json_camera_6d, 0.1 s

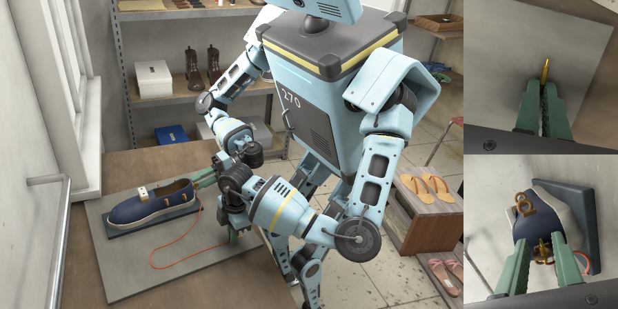R -111 89 1128, -87 42 -26, 18 76 62, 25. L 3 234 1011, -4 82 57, 45 53 -72, 5. Base. Camera 784, 2 -83 -56
{"right": {"position": [-0.111, 0.089, 1.128], "rotation": [-0.458, -0.493, 0.740, 0.184, 0.762, 0.621], "gripper": 0.025}, "left": {"position": [0.003, 0.234, 1.011], "rotation": [0.892, -0.232, 0.388, 0.451, 0.526, -0.721], "gripper": 0.005}, "base": [0.000, 0.000, 0.000]}

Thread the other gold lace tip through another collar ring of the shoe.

{"right": {"position": [-0.114, 0.087, 1.132], "rotation": [-0.458, -0.492, 0.740, 0.184, 0.762, 0.620], "gripper": 0.025}, "left": {"position": [0.003, 0.236, 1.013], "rotation": [0.892, -0.233, 0.387, 0.451, 0.529, -0.719], "gripper": 0.000}, "base": [0.000, 0.000, 0.000]}
